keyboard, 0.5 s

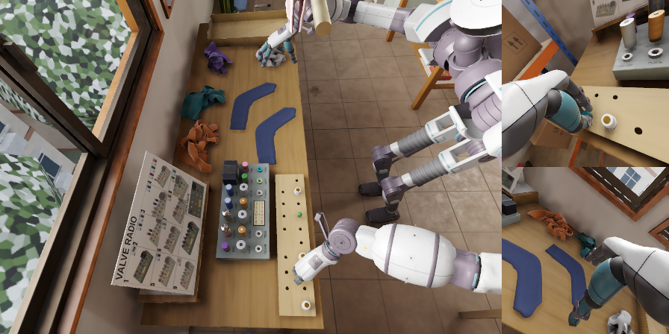R 66 816 1033, 0 100 0, -100 0 -4, 119, tips 21 -14 152, 30 130 154, 6 130 155. L 118 1024 170, 0 100 0, 77 0 64, 8, tips 21 -42 154, 34 -70 155, 9 -72 155. Base. Camera 1867, -6 86 51, 100 7 0

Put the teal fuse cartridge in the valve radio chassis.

L> a1 r40 w3 x8 thumb 0 -2 0 index 0 2 -1 middle 0 2 -1
